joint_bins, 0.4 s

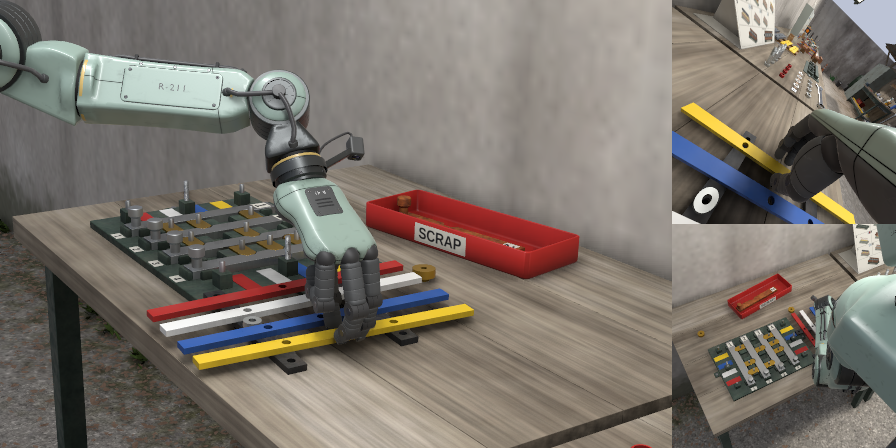R joints 40 20 65 -35 -69 69, 473 -455 19, 0 -1 -100, -18 -98 1, 23, tips 20 35 149, 31 76 150, 8 77 150, -13 48 80. Torso joints 827. Base. Camera -262 -1365 501, 59 75 -30, 78 -62 1

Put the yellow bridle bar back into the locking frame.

128 129 122 127 132 131 5 128 131 127 127 126 127 128 127 127 128 128 127 128 128 128 128
